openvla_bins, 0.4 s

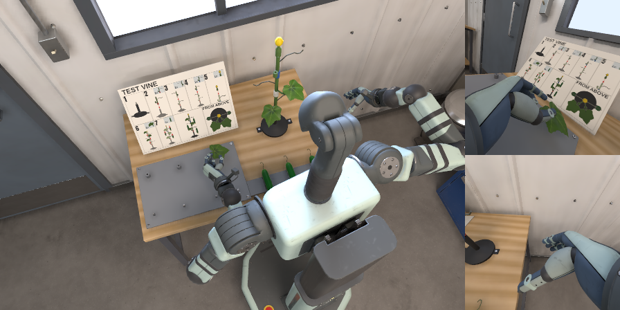R 435 -193 1401, -59 44 67, 14 -77 63, 81, tips 13 -10 103, 18 89 104, 3 90 105, -11 90 102. L -65 5 1428, 19 -68 71, 98 19 -8, 12, tips 12 -22 104, 13 -57 105, 5 -36 62, -8 -33 56. Base. Camera 2091, -7 -46 -89

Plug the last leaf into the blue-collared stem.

128 128 128 128 128 128 255 128 128 128 128 128 128 128 128 128 128 128 128 112 151 150 117 97 92 37 128 128 128 128 128 128 128 128 128 128 128 128 128 128 128
